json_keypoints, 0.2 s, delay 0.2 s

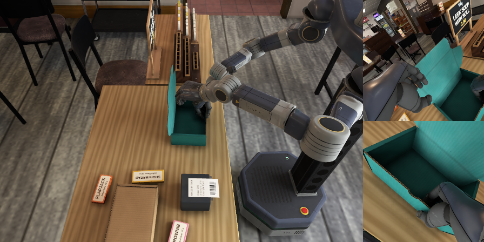R 518 -69 824, -28 14 -95, 96 10 -27, 0, tips 17 40 124, 21 54 126, 4 52 124, -12 48 122, -28 50 109. L 606 72 1081, 8 -27 -96, -82 53 -21, 24, tips 15 -27 124, 21 -66 125, 4 -66 125, -12 -67 122, -27 -69 109. Base. Camera 667 824 1843, -2 -65 -76, -100 3 0
{"right": {"points": [551.4, -86.3, 938.0, 508.4, -70.3, 826.7, 527.5, -68.2, 821.3], "thumb": [16.6, 40.5, 123.7], "index": [21.3, 53.9, 126.1], "middle": [4.4, 51.7, 123.7], "ring": [-12.2, 48.0, 121.6], "little": [-28.0, 49.6, 108.7]}, "left": {"points": [596.9, 103.8, 1196.0, 588.1, 83.5, 1076.1, 624.1, 60.3, 1085.4], "thumb": [15.3, -27.4, 124.0], "index": [20.8, -66.2, 125.5], "middle": [3.7, -66.3, 125.4], "ring": [-12.3, -66.9, 121.9], "little": [-27.3, -69.3, 109.5]}, "base": [0.0, 0.0, 0.000]}

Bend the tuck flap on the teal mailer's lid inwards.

{"right": {"points": [552.0, -86.3, 937.2, 508.1, -70.3, 826.2, 527.2, -68.2, 820.8], "thumb": [19.6, 77.5, 101.7], "index": [19.0, 26.3, 111.3], "middle": [4.6, 45.0, 120.1], "ring": [-11.2, 42.9, 118.9], "little": [-27.9, 49.5, 108.7]}, "left": {"points": [628.6, 71.3, 1221.5, 632.7, 42.2, 1103.2, 673.2, 31.4, 1115.3], "thumb": [15.4, -27.1, 124.1], "index": [20.5, -65.8, 124.8], "middle": [3.7, -66.9, 124.7], "ring": [-12.4, -66.9, 121.9], "little": [-27.3, -69.1, 109.4]}}
